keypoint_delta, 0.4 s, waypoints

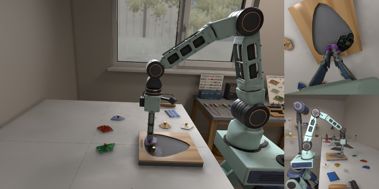R 52 391 658, 0 100 -1, -8 -1 -100, 11. Base. Camera 450, 1 31 95, 100 -4 0

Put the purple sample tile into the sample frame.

R498507498498501489500501511 B500500500
